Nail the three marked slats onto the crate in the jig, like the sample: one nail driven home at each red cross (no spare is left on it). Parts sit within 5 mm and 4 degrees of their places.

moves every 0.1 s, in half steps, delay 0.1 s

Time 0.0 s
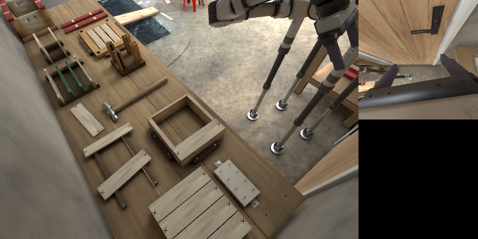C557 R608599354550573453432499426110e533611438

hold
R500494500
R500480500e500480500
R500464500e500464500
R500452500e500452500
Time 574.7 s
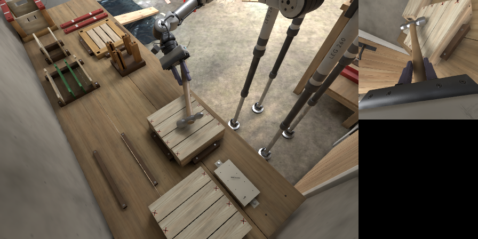C557 R496646382537550422416554494029e542605488

R484518506501490536500
R484518506501490536500
R484516506500490537500
R489518505500492537500
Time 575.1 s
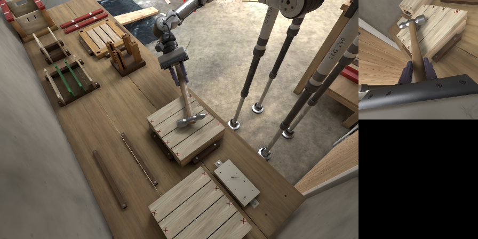C557 R493649383531558424406531485029e543606488

R493518503499496536500
R499516502498500530500
R502516501502502524518
R502510501504504515500
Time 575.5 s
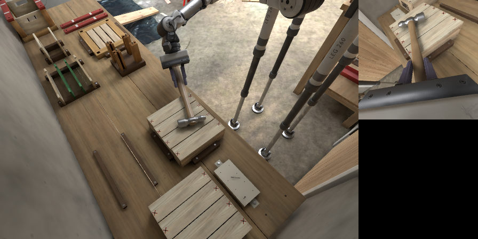C557 R492653383519563424402505480029e547608490

R500504500
hold
hold
hold
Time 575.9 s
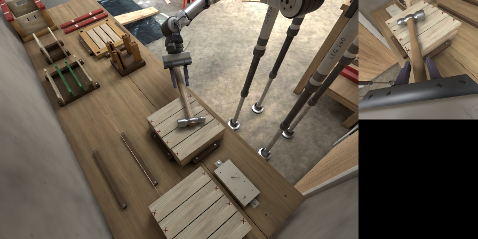C557 R492654384513565425402499482047e549608492

hold
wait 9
R500502500
hold
hold
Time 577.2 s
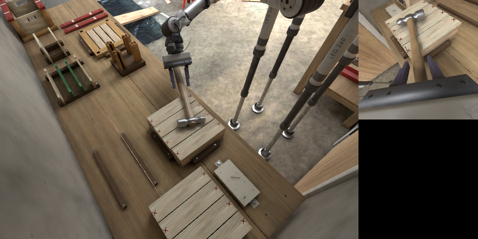C557 R492654383513565425402499482047e549608492

hold
R500510500497498498500
R503518500496498495500
R504516498
R501506498498500499500
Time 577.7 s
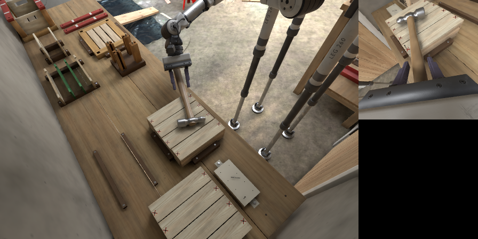C557 R492657383515563424402501481047e549610491

hold
hold
R501502498500500500460
R501502498500500500460
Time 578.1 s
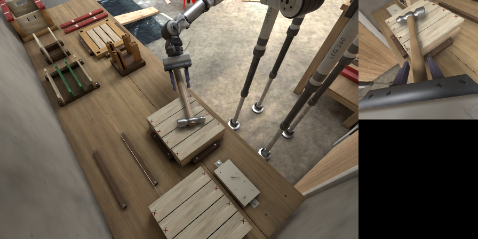C557 R492657383515563424402501481047e549610491

R501502498498500499460
hold
R501502498498500499460
R501500498500500500471
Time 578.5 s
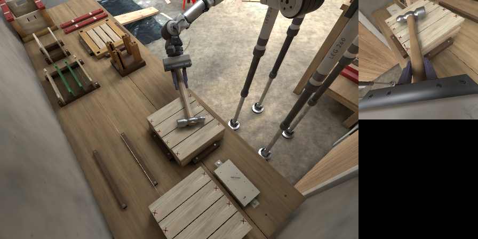C557 R492657383515563424402501481030e549610491

hold
hold
hold
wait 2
R500470500
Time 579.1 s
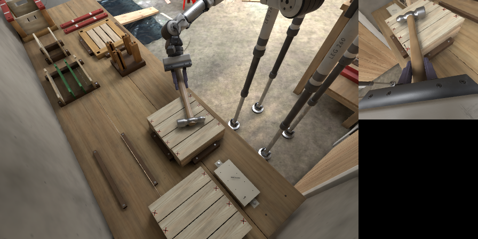C557 R492657383515563424402501481029e549610491

R500438500
R503406502496500495500
R507400510492502487500
R513424519492504477500
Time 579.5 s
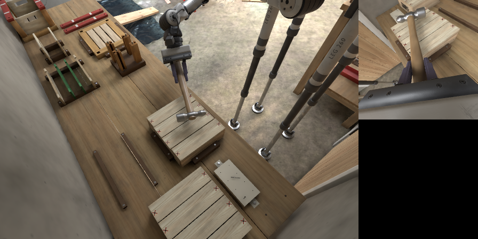C557 R493644384517564425402504481029e548604492

R520460524493506465500
R523484526492506460500
R522488528492506460500
R522488528492506460500
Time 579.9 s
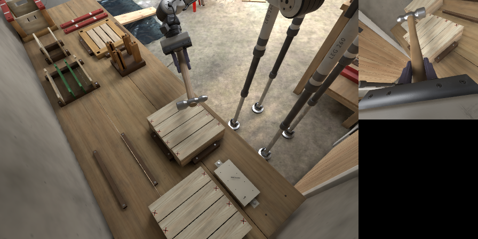C557 R497636389528557423405526484029e550601493

R522486528493506458500
R525486528493506458500
R522486528492508460500
R522486528492508460500
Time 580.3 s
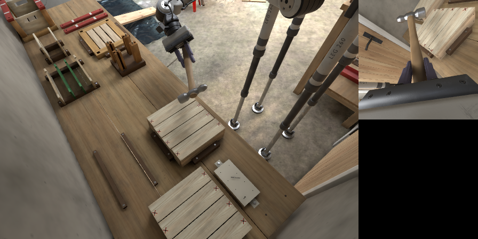C557 R501634395540545420415552488029e552602495

R521486530492506460500e517504507
R522486528494504461500
R522486528494506461500
R519484528492506460500
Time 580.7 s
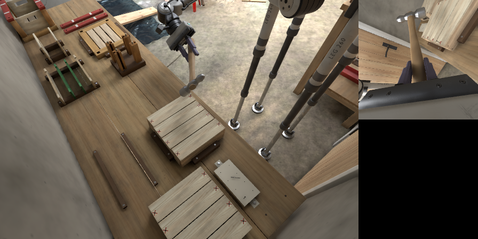C557 R506632401547531417433573490029e556602496

R521484530492506460500
R519484528492506460500
R519486528494506461500
R519486528491506461500
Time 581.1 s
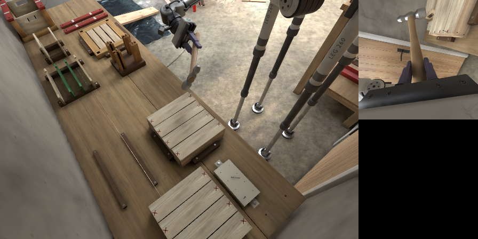C557 R510629407549515414456589491029e560603498

R519486528491506461500
R519484528491506461500
R517484527494506461500
R515486523492504467500
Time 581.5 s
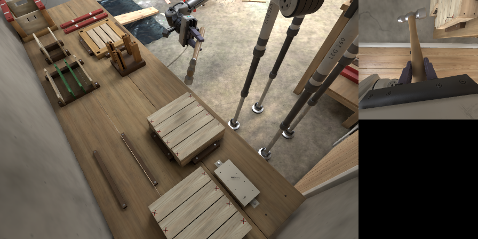C557 R513626413547499412482598490029e566603500

R512490518491504474500
R506494512492502487500
R504496505494500495500e502496501
Re497496500
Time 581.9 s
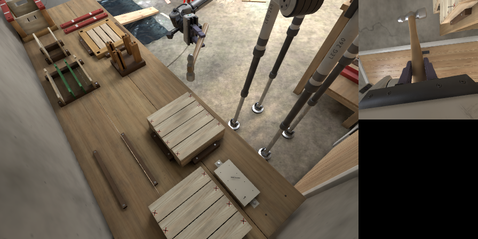C557 R515625416544490411498599488029e570603501

hold
hold
hold
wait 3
R500498500494500501500e497492500
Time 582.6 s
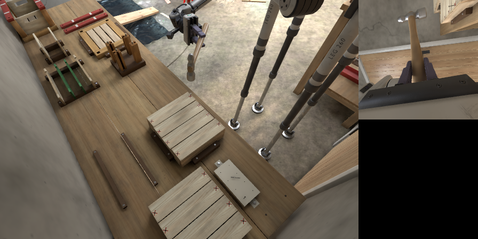C557 R515625416544490411498599488029e570602501

Re489472502
Re483462500
R507470500485500504500
R523420499466498510500e511476505
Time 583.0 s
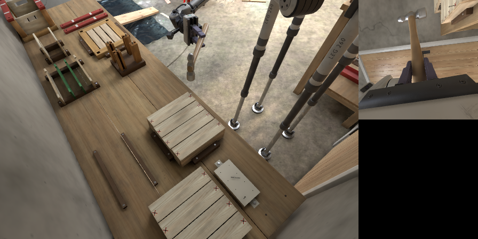C557 R515625416544489411498599487029e568598501

R510486493486498505500e487478498
R468658482545498488500
R457694481561500484500e417492472
R489538487510500497500e480496493
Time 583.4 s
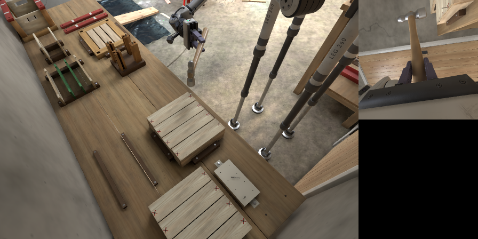C557 R513638414545498411501600499030e563593500

R524384500463502510500e550494519
R541322515447502516500
R519434514473500507500
R471640496540500489500e447506481
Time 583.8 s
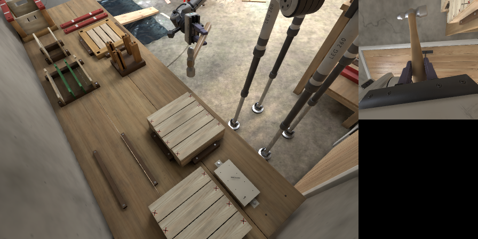C557 R518617414545481413494597476030e566592501

R457690484559500483500e421500473
R488538489512498497500e480498493
R523384499465502511500
R539324514449502515500
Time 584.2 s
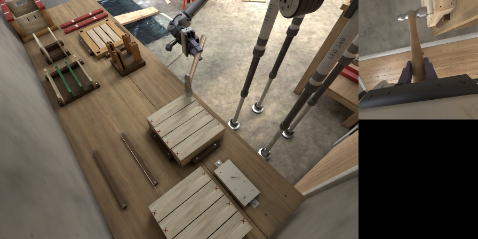C557 R513636412545495411500600495030e558595498

R519432514475500507500e530506509
R471638496541500488500
R456688486559500483500e419502472
R489538487510500497500
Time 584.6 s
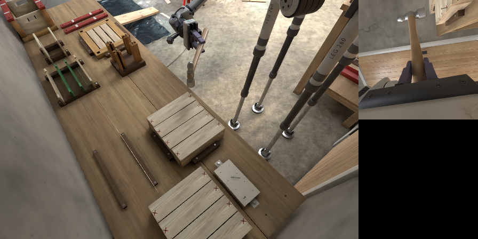C557 R513638413544499410501600499030e562593500

R516414494473502510500
R521402498474502509500
R512446501478500506500
R502480501
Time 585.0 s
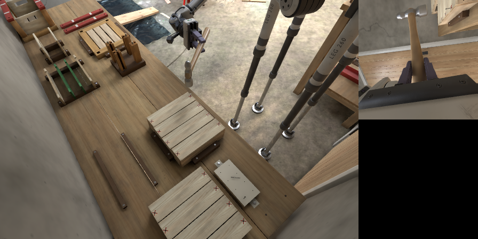C557 R515627412544490411497599488030e563593500

hold
R502496501494500501500
hold
hold
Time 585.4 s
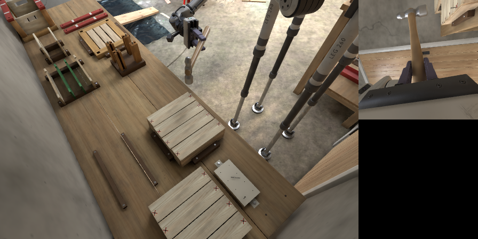C557 R515626412544489411497599486030e564593500

hold
R500498500494500501500
hold
R510468507485496507500
R524418518468490517500e520498507
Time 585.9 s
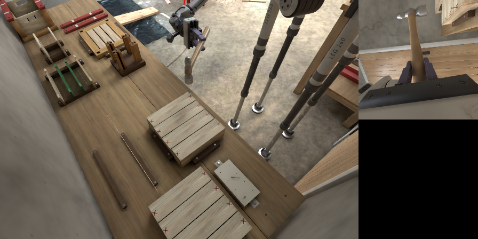C557 R515626412544488411497599485030e564594500

R509482514489490512500
R466658495547494492500e430504474
R456694486561498484500e419506469
R489538487510500497500e483504493
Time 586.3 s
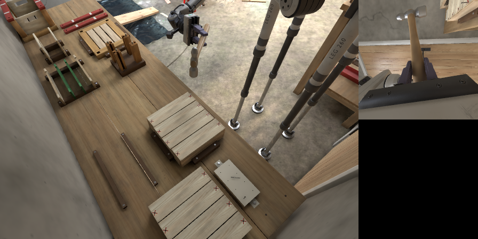C557 R515630414549493413494599489030e560594499

R526382499462502512500
R542322513445502515500
R519434514473500507500e533506512
R468640497540500489500e442504478
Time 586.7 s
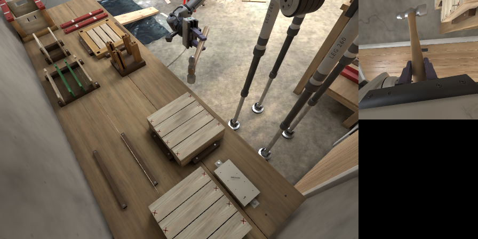C557 R517622413550486414492598480030e563594500

R453688486559500483500e421500470
R488538489511500495500e483506493
R526382499462502512500
R542322513446502517500
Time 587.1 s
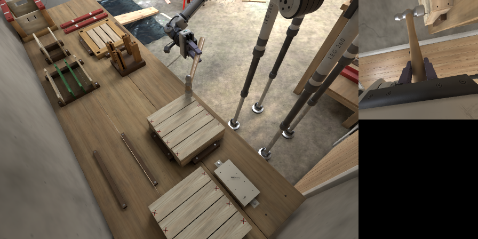C557 R512640412550498413497600496030e555596497

R519434514473500507500
R468640497541500488500e442504478
R456690486559500483500e415496468
R488540489512498497500e479498492
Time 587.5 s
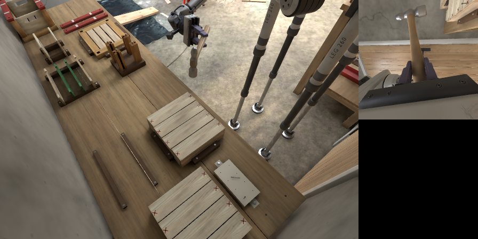C557 R515631413549492413494599488029e560595499

R524382500462502512500
R541322515447502516500
R519434514474500506500e533504512
R468640497541500488500e440504477
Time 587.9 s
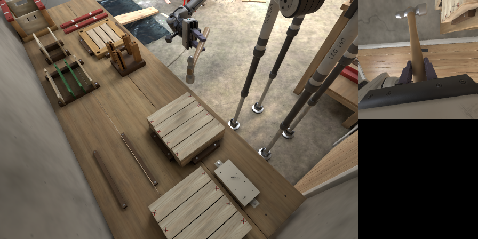C557 R517622413550486414491597480030e563595500

R454688484559500483500e417506468
R489538487511500498500
R519410494473502510500
R522396501469500509500
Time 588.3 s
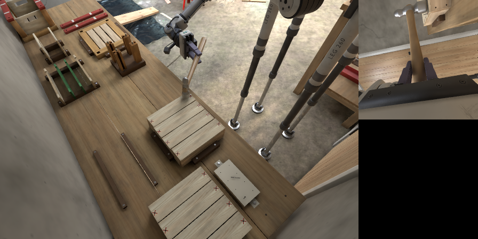C557 R512641411550499413498600498030e555596497

R512446501476498505500
hold
R502494501
R502496501
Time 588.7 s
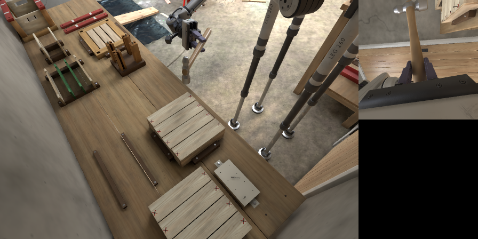C557 R515627411550490414493599484030e561595499

hold
hold
R519444511479488509500e502492501
R530424519472478515500e502494501
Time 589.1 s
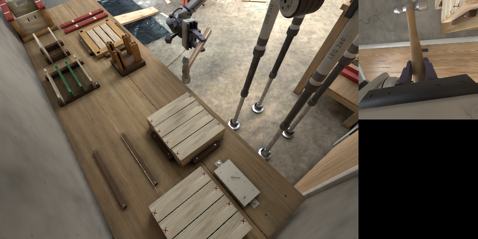C557 R515627411550490414493599485030e561595499

R491558509516480502500e451508479
R447708491563492484500e401524453
R462636485543498489500e439510471
R509452491484500506500
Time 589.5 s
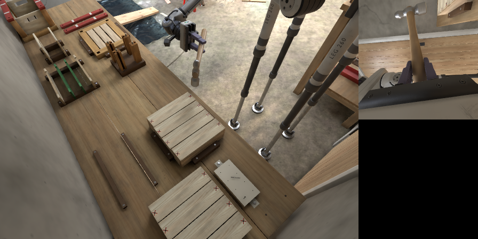C557 R514637413560499420496600495029e551595495

R540342506452504515500
R536350519448502514500e563496528
R486534509505500496500e481506492
R441698492560500482500e413520457
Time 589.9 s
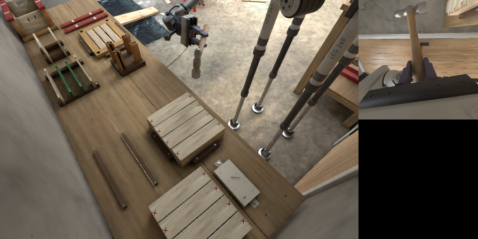C557 R518620413560487421489597476029e559594498

R461636486542500486500
R508460489486500505500
R525398496470502511500
R513420502473500507500
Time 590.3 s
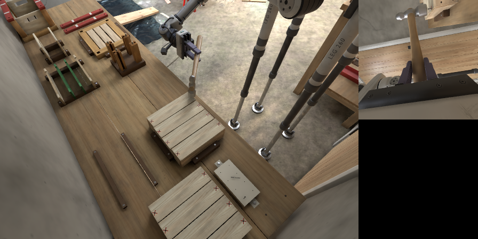C557 R512637411559499419495600495029e551596495

R499470502484500501500
hold
hold
hold
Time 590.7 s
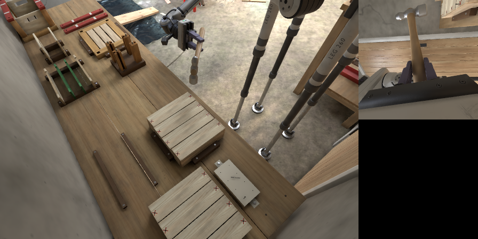C557 R514627412559492420492598484029e554596496

hold
R519446508477508498500e536494516
R529424514470514493500e563498526
R496558502515512486500e508502503
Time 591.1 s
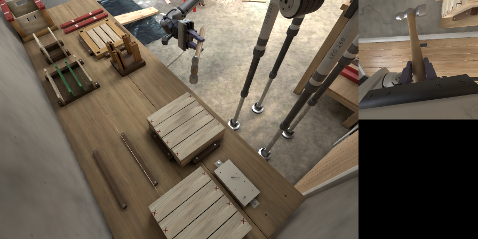C557 R515624412558488419492598481029e556595497

R455710487564504480500
R466638483542500486500
R507448490482500504500
R537338507452504515500e564472531
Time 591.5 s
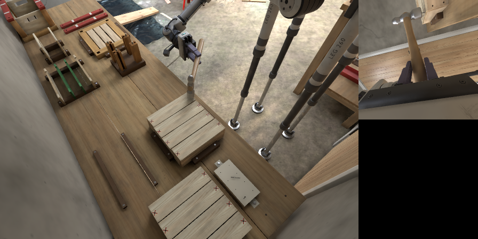C557 R511643411554497416502600498030e551598495

R538346520449500515500e560484526
R493534507504500498500e491506496
R452700488559500483500e422524464
R467634484542500486500e444514475
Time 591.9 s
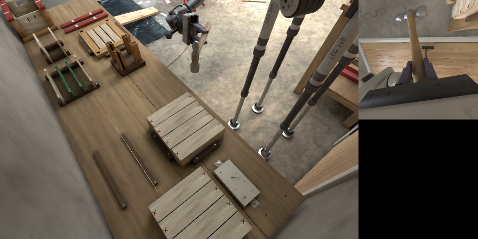C557 R516624412553486416495598480029e559595499

R509446491484500506500
R537340507453502513500
R536346519448500514500e558492525
R491534506504500498500
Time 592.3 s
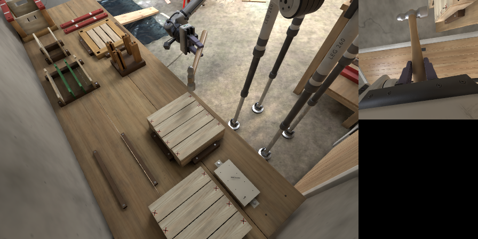C557 R515627411552489415497599485030e558595498

R452700488559500483500
R467638484542498486500e444506475
R509450491484500506500e513488507
R537340507452502515500e562480530
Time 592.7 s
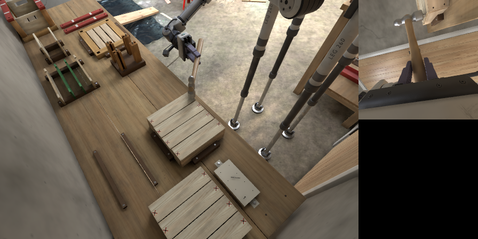C557 R511643410553497415502600498030e551598495

R536348519448500514500e565500527
R491536506505500496500e489510495
R452702488560500482500e421520463
R467638484542498486500e443512474
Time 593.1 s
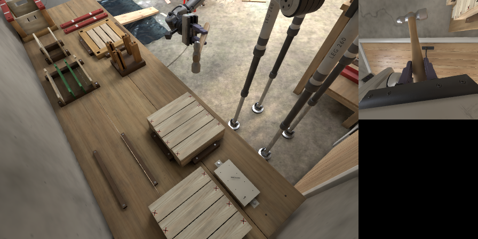C557 R515624412553485416495598480029e559595498

R505454489486500505500e511498505
R522392496472502512500e541482522
R516416502474500509500e529496514
R504468501484500501500e514510505
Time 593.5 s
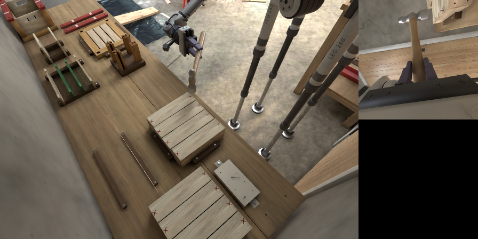C557 R513631409552493415497599490029e555595497

R500488500e506508502
Re500506500
hold
hold
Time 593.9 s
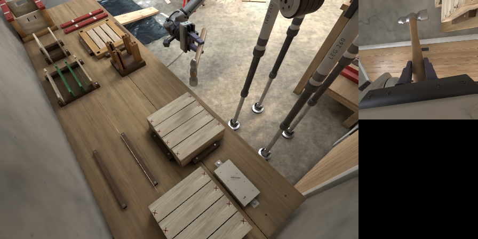C557 R514628409552489416497599485029e556595497

hold
hold
hold
hold
R515444511475504507500
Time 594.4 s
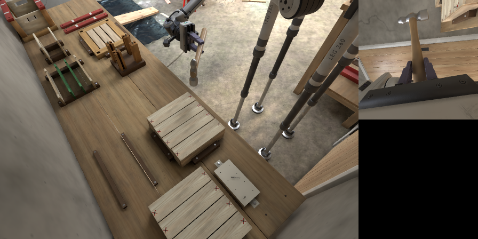C557 R514628409552489416497599485029e556595497

R520422520467508508500
R491560506513508499500
R456714486563504484500e427512467
R467640481543500489500e442500475
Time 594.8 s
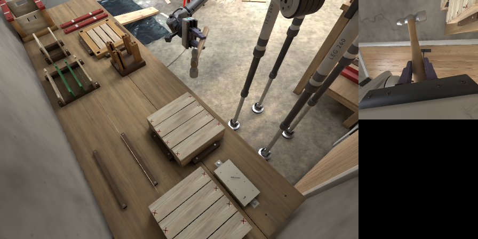C557 R514632411549490413495599486029e561597499

R507446493484498506500e511492505
R537336507453502513500
R538344520449500513500
R494534505504500498500e491506496
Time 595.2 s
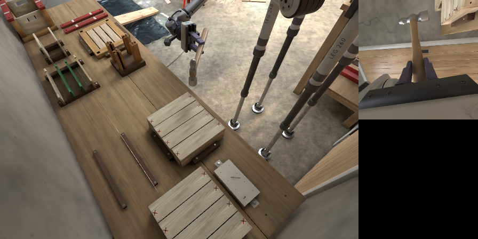C557 R515623410549485414493598479029e559596498

R455704487559500483500
R468638482541500488500
R509446491484500506500
R536336509458502514500e567480531
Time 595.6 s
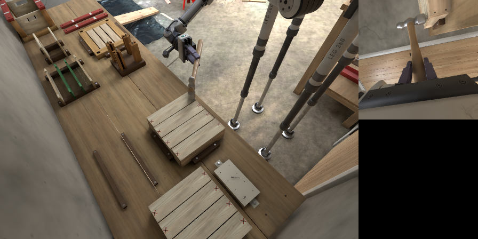C557 R510642408549496413499600495029e552600495

R536344521453500513500e557486524
R494534505508500496500e491504496
R456704486559500483500e420518464
R468640482541500488500e440510474
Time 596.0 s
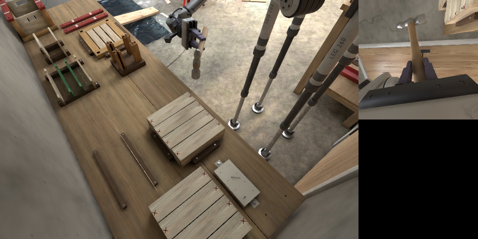C557 R513632410549492413496599488029e560596499

R507446493484500506500
R536336509455502514500
R536344519449500513500e561500524
R494536505504500498500e487512493
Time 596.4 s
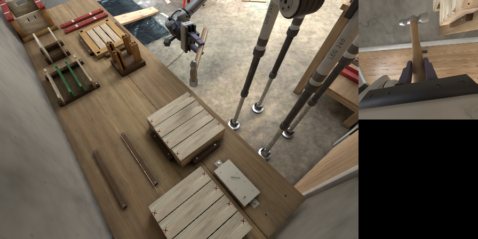C557 R515624409549487414493598481029e558596498

R455704487559500483500e418514463
R470638483541500488500
R509446491484500506500
R536338509455502514500e565490530
